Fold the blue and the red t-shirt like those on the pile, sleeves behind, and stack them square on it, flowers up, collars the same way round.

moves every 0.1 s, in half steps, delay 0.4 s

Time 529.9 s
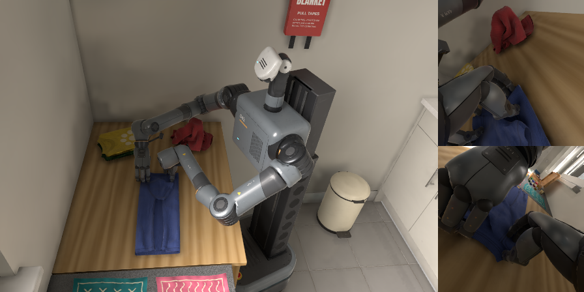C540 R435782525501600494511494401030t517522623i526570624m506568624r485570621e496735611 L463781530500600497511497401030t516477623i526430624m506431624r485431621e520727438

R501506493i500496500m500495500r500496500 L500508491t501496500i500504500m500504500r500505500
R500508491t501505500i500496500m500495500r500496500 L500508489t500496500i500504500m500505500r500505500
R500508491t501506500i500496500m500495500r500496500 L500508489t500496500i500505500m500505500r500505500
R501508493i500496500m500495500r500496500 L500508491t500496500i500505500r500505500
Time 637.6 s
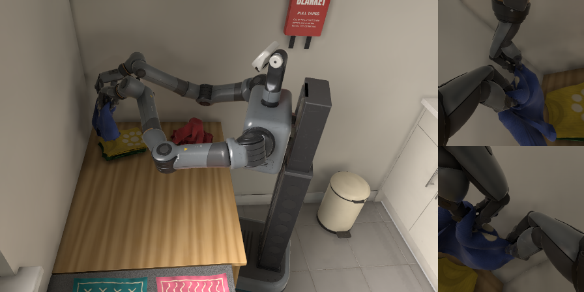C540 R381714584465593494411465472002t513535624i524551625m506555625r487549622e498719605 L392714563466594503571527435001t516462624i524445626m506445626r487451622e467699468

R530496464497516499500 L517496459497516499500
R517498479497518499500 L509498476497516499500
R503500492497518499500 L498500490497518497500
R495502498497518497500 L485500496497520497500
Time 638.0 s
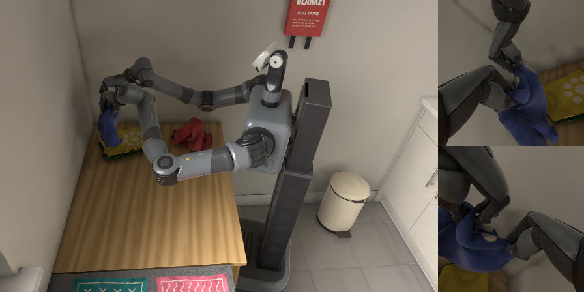C540 R390712573464593498408464483002t513535624i524551625m506555625r487549622e500726602 L397712551467594506562526426001t516462624i524445626m506445626r487451622e470700454

R489502500497518497500 L477500497496520500500
R483502501497520499500 L468502497496520500500
R480504500497520499500 L461502500497518499500
R477504504498518501500 L460502503498516501500
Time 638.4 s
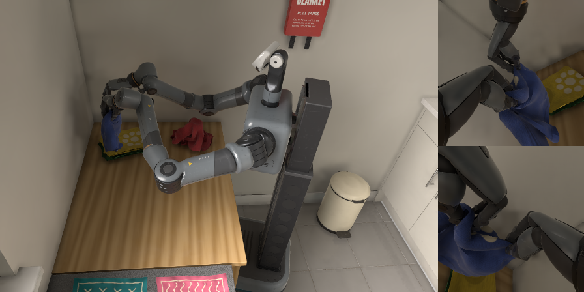C540 R394712567464593500407464497002t512535624i524551625m506555625r487549622e501729599 L399712545469595508552524418001t516462624i524445626m506445626r487451622e471698447

R476504506498514501500 L460504505498516501500
R481502506498510501500 L468502506498512501500
R487502506500508500500 L478500505498508501500
R495500502 L490498502498504501500
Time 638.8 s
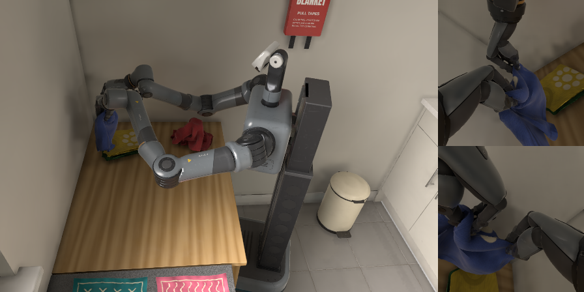C540 R391712568466594503407466511002t512535624i524551625m506555625r487549622e498726595 L392712545471595510540522411001t516462624i524445626m506445626r487451622e470696451

R498498501500502500500
hold
hold
hold
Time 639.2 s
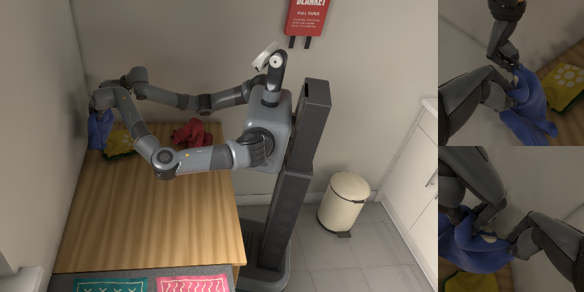C540 R386713569466594505408466520002t512535624i524551625m506555625r487549622e496724593 L385713546471595511531520407001t516462624i524445626m506445626r487451622e468694458

hold
hold
hold
hold
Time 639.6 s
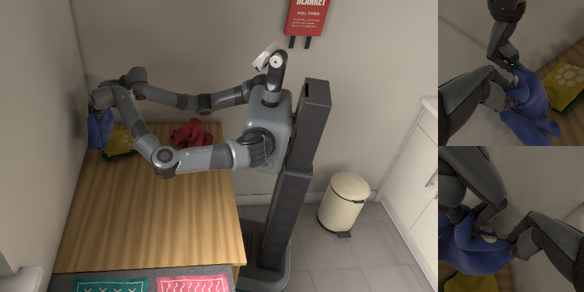C540 R386713569466594505408466521002t512535624i524551625m506555625r487549622e496724592 L385713546471595511531520407001t516462624i524445626m506445626r487451622e468694458

L500500500
hold
hold
hold
